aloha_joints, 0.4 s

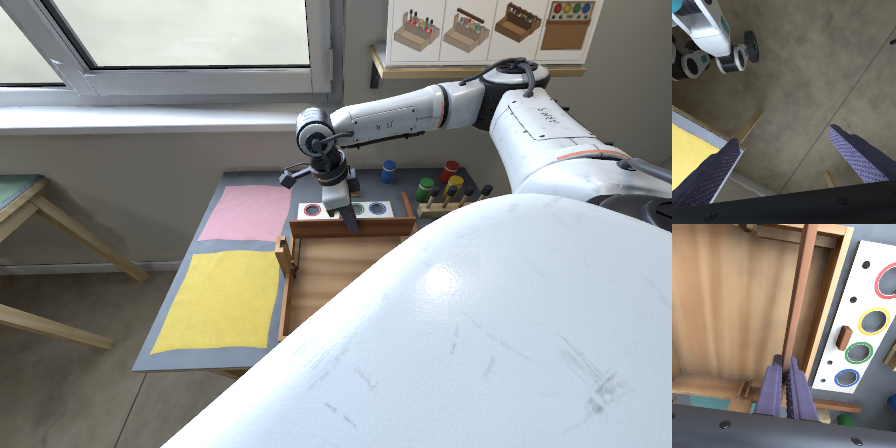R joints 90 59 -99 114 -92 99 6, 363 -323 117, -19 -24 -95, 76 -64 1, 7. L joints -9 110 21 121 112 -89 36, 341 371 262, 0 0 -100, 0 100 0, 128. Torso joints 346. Base. Head -42 50. Camera 127 -51 551, 48 -43 -77, -67 -74 0
[-0.157, 1.914, 0.359, 2.105, 1.958, -1.557, 0.621, 1.00, 1.576, 1.023, -1.733, 1.990, -1.607, 1.735, 0.102, 0.06, 0.346, 0.000, 0.000, 0.000, -0.733, 0.874]

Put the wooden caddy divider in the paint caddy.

[-0.157, 1.914, 0.359, 2.105, 1.958, -1.557, 0.621, 1.00, 1.590, 1.013, -1.755, 2.091, -1.580, 1.723, 0.214, 0.00, 0.346, 0.000, 0.000, 0.000, -0.733, 0.874]
